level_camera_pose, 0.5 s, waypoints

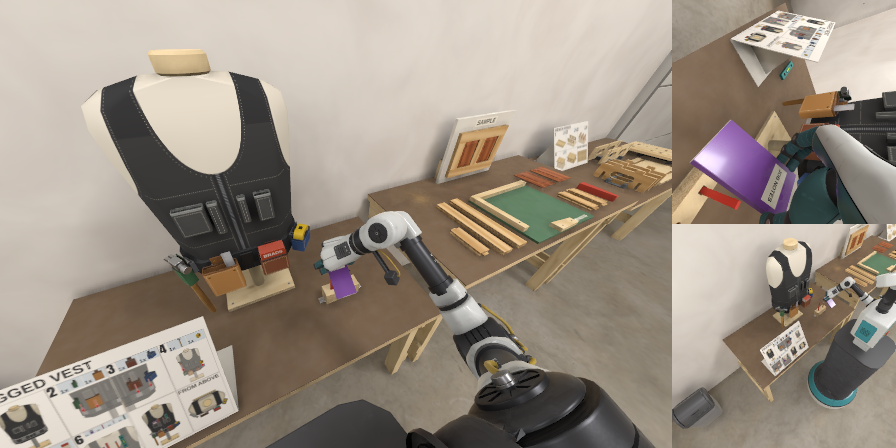R -3 503 427, -9 84 53, -94 11 -33, 53, tips 15 8 124, 24 76 125, 6 75 125, -10 43 56, -22 42 51. Base. Head -25 39. Camera 802, 0 64 77, 100 0 0
R499626357491584553406511467053t500500500i500500500m500500500r500500500l500500500 B500500500 E500500

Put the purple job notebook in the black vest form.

R501619357491581557406512468038t501523497i499488498m500489497 E499500
